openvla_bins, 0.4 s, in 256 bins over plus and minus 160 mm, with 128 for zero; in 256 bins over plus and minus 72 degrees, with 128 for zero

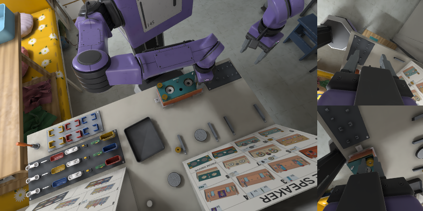R 175 -97 670, 11 36 93, 16 91 -37, 22. L 371 -205 622, 11 36 93, 58 74 -35, 63. Base. Camera 685, -11 -36 -93

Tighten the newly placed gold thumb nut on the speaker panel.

128 128 128 133 144 170 0 128 128 128 128 128 128 171 128 128 128
